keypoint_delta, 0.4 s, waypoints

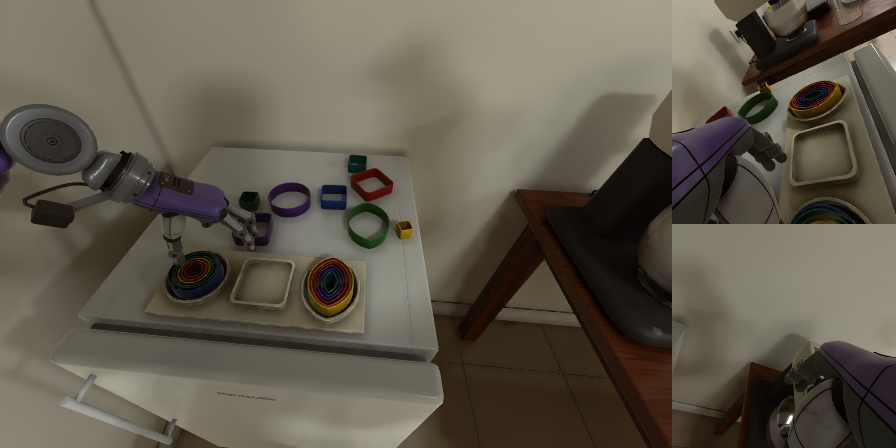R 340 -25 159, 0 100 0, 44 0 90, 96, tips 15 -12 123, 21 106 124, 4 106 125, -13 107 122. L -189 337 284, 0 100 -2, -95 0 -32, 92, tips 15 7 124, 23 -100 125, 6 -99 125, -10 -40 65. Base. Head 26 45. Camera 401, 0 70 71, 100 0 0

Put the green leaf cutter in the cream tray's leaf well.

R500500500 L650501562504500503496500500t500500500i500499500m500500500r500500500 B500500500 E501500
